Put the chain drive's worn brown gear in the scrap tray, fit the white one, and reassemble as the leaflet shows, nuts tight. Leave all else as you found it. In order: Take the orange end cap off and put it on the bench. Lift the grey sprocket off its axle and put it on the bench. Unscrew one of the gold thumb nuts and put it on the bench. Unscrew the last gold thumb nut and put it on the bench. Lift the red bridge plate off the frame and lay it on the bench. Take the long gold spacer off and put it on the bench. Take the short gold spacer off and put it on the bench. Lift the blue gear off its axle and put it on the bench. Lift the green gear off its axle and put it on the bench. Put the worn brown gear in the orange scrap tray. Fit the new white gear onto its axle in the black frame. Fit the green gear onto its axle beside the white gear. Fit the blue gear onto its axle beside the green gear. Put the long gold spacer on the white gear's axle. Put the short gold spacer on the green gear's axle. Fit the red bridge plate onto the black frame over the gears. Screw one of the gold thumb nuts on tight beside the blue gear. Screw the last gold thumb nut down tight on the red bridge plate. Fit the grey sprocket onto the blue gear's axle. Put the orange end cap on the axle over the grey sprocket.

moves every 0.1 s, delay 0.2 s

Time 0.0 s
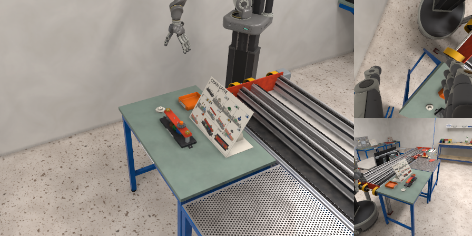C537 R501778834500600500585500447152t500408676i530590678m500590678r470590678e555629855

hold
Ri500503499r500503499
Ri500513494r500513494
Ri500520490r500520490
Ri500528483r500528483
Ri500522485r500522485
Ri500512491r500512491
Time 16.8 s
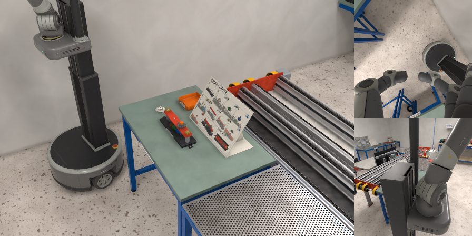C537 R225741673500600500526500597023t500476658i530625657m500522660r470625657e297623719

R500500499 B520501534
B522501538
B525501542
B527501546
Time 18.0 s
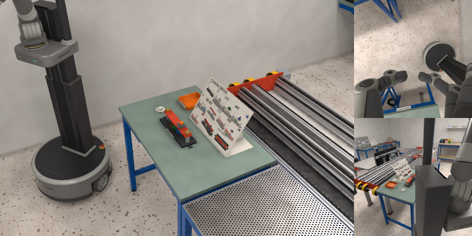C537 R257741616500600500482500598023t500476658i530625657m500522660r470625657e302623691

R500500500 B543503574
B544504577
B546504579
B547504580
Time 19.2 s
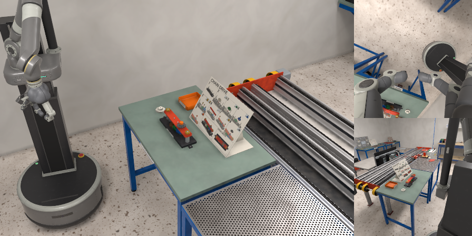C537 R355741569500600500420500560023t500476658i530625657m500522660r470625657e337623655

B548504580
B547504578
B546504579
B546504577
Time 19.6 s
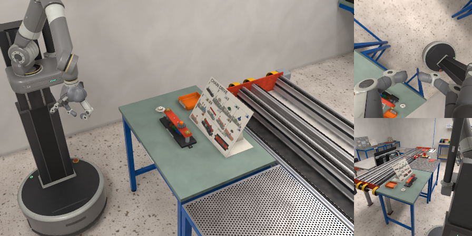C537 R394741571500600500407500537023t500476658i530625657m500522660r470625657e354623649

B545504574
B544504572
B542503569
B541503567
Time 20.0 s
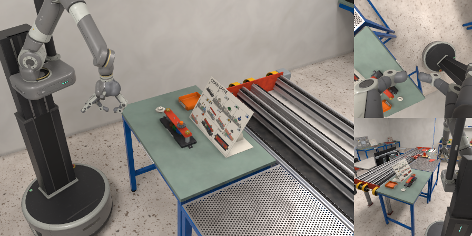C537 R429741583500600500401500512023t500476658i530625657m500522660r470625657e372623648

B540503566
B538503562
B536502558
B534502555
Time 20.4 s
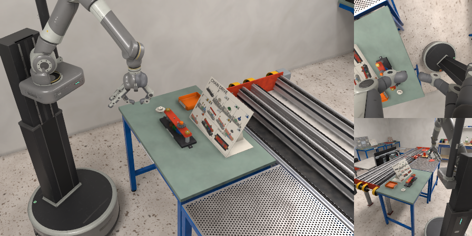C537 R458741600500600500400500490023t500476658i530625657m500522660r470625657e387623651

B532502553
B531502550
B529502545
R500500499 B526501541
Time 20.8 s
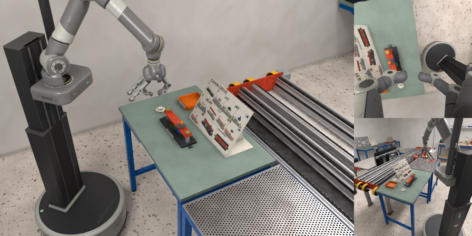C537 R477741619500600500404500472023t500476658i530625657m500522660r470625657e399623656

B524501536
R499499499 B522501534
B519501531
B517501526
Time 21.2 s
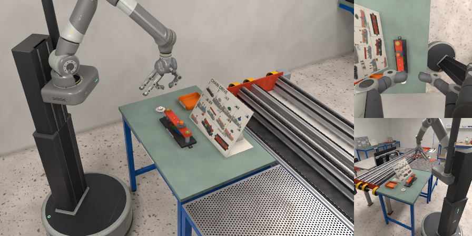C537 R490741635500600500409500459023t500476658i530625657m500522660r470625657e408623662

B515500523
R500500499 B512500519
B509500516
B506500513
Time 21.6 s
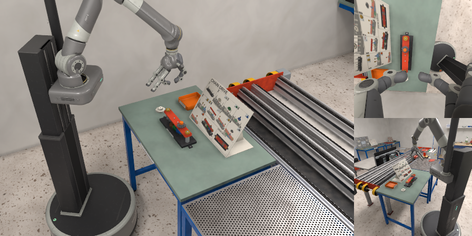C537 R497741646500600500413500451023t500476658i530625657m500522660r470625657e413623666

B504500509
hold
R500500499
hold
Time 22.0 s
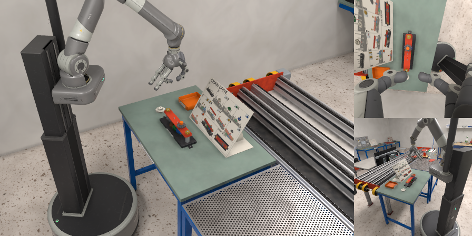C537 R499741649500600500414500449023t500476658i530625657m500522660r470625657e415623667

hold
hold
hold
hold
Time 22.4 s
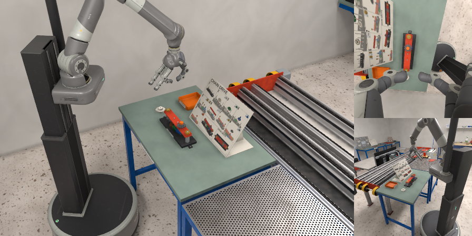C537 R499741649500600500414500449023t500476658i530625657m500522660r470625657e415623667

hold
R500503500e500504500
R500510500e500510500
R500516500e500516500
R500521500e501520500
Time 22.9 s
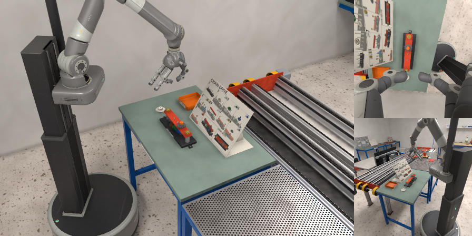C537 R499742650500600500414500449023t500476658i530625657m500522660r470625657e415623667

R500526500e502522501
R500525500e502522501
R500521500e500521500
R500519499e499520500
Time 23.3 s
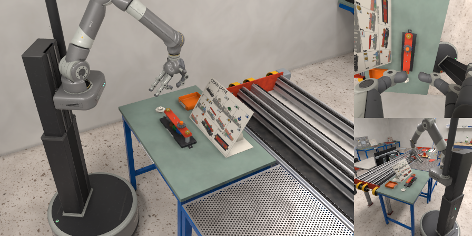C537 R499752650500600500414500449023t500476658i530625657m500522660r470625657e416632668

R500520499e500520500
R500520500e500520500
R500520500e499520500
R500520500e500520500
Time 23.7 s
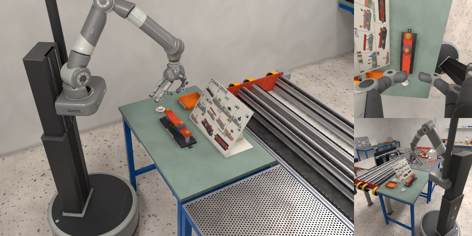C537 R499761650500600500414500449023t500476658i530625657m500522660r470625657e416641668

R500519500e500520500
R500519500e499520500
R500520500e499521500
R500519500e499520499
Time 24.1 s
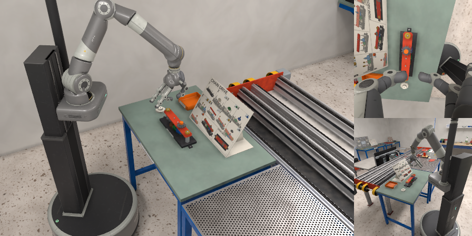C537 R499770650500600500414500449023t500476658i530625657m500522660r470625657e416650668

R500513500e497517498
R500506500e498509499
hold
hold
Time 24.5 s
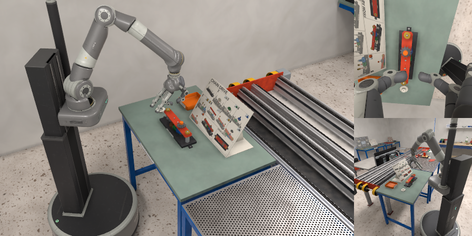C537 R499777650500600500414500449023t500476658i530625657m500522660r470625657e415658667

hold
hold
R507507499500501500500
R515516499500503500500
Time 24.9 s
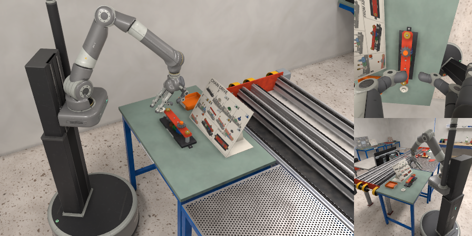C537 R499777650500600500414500449023t500476658i530625657m500522660r470625657e415659667

R519530500500504500500
R518540501500504500500
R513544500
R508544499
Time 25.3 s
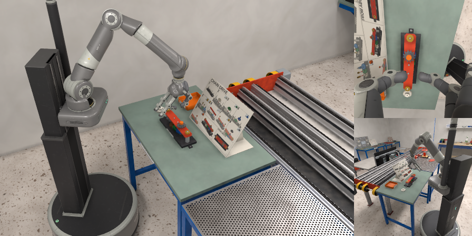C537 R505787650499600500412499453023t500476658i530625657m500522660r470625657e422664670

R504536499
R501525500
R500513501
hold
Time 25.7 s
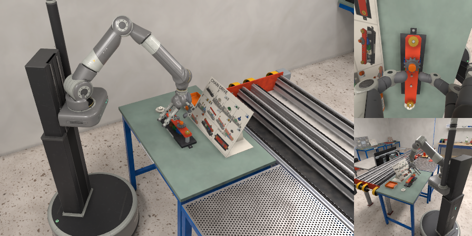C537 R509804649499600500411499454023t500476658i530625657m500522660r470625657e434674674

hold
hold
R500504499
R500509499
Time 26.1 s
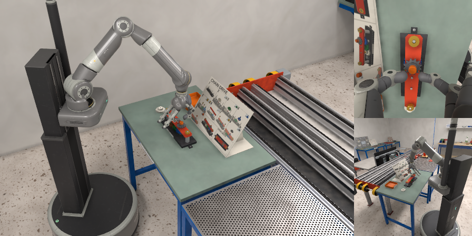C537 R509806650500600500411500454023t500476658i530625657m500522660r470625657e435676674

R500511499
R500510500
hold
hold
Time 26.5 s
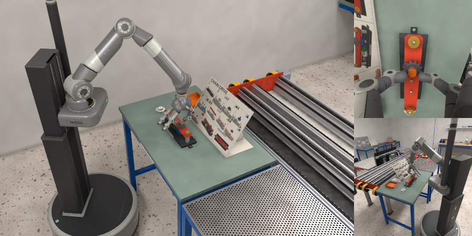C537 R509809649500600500411500454023t500476658i530625657m500522660r470625657e436677674

R499500500
Rt500505500m500495500
hold
Rt500505500m500495500
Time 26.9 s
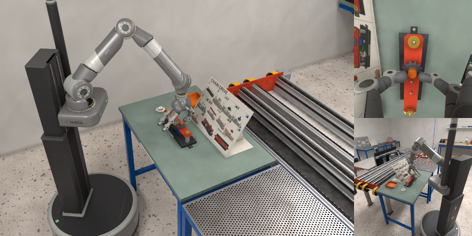C537 R509810650500600500411500454023t500476658i530625657m500522660r470625657e437678674

Rt500499500m500495500
Rm500495500
Rt500503498i500499501m500494497r500499501
Ri500496504r500496504
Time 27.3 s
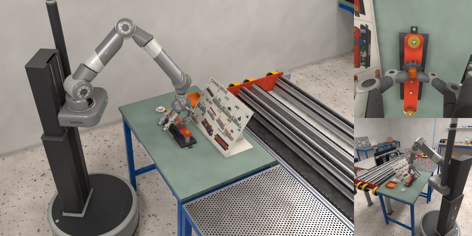C537 R509810650500600500411500454015t500478658i530625657m500516661r470625657e437678674

Rt500505498i500495504r500495504
Rt500505498m500494497
Rt500505498i500497502m500493497r500497502
Ri500496503m500492496r500496503
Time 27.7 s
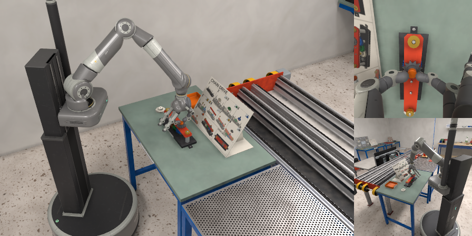C537 R509810650500600500411500454014t500479658i530620661m500516660r470620661e437678674

Rt500506498i500496503r500496503
Rt500507497i500496503m500491495r500496503
R500500500
R500499500i500497502m500489494r500497502
hold
R500498500t500508496i500497502m500487493r500497502
hold
R500497500t500510495i500498502m500485492r500498502
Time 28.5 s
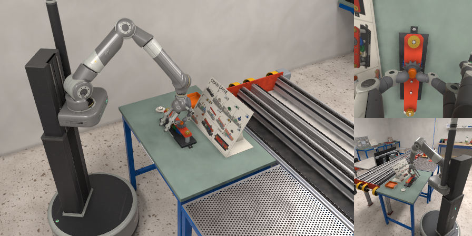C537 R509810650500600500411500454014t500479658i530613666m500516661r470613666e437678674

R500496500
R500496500t500511494i500498502m500483491r500498502
R500495500t500512493i500497502m500482489r500497502
R500495500
Rt500513492i500499500m500480488r500499500
Rt500514492i500499501r500499501
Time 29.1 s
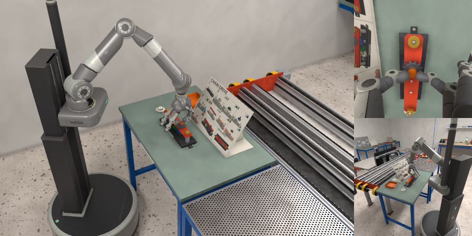C537 R509809650500600500411500454014t500479659i530611668m500516661r470611668e436677674

R500500499i500498501m500479487r500498501
hold
Rt500515491m500478486
Rt500516491i500498501m500477486r500498501
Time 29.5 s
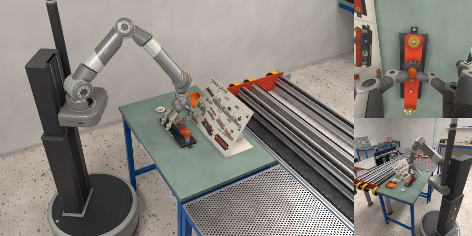C537 R509808650500600500411500453014t500479659i530609669m500516661r470609669e436677674

R499498500i500498501m500476485r500498501
R496489499t500516490i500495502m500476484r500495502
R491482497t500515491i500493504m500477486r500493504
R477489493t500514492i500493504m500480488r500493504
